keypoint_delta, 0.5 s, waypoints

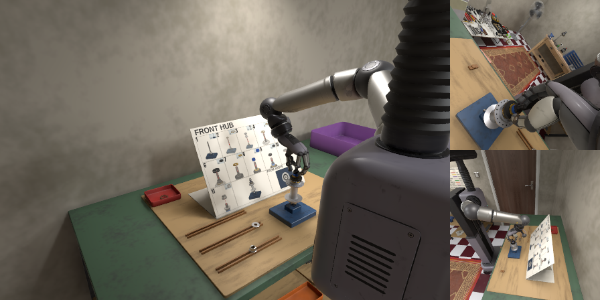R 214 378 782, 0 100 -1, 68 0 -73, 24, tips 12 21 104, 20 57 105, 6 58 105, -8 34 55. Base. Camera 549, 0 37 93, 100 1 0

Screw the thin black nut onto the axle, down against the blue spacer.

R502500500516499483483500519t500505501i500489500m500488500r500500500 B500500500
